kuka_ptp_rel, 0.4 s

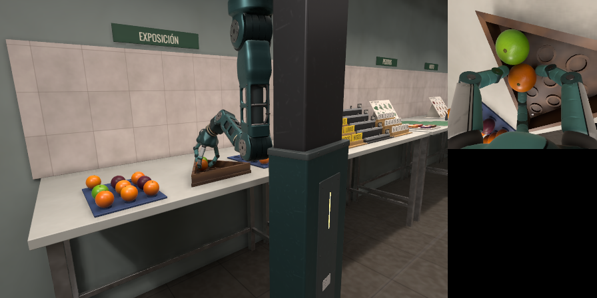R joints 22 -8 122 28 -63 155, 436 -63 53, 29 11 -95, -96 -4 -29, 54, tips 0 -35 152, 30 18 152, -30 17 152. Torso joints 738. Base. Camera -437 603 323, 72 -66 -19, -68 -73 -4

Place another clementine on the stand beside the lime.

PTP_REL {A1 7.28, A2 3.80, A3 6.18, A4 2.49, A5 -11.71, A6 0.93}
GRIP(58.2)
SET_thumb({thumb_x 0.0, thumb_y -2.5, thumb_z 0.1})
SET_index({index_x 1.8, index_y 0.8, index_z 0.1})
SET_middle({middle_x -1.9, middle_y 0.8, middle_z 0.1})
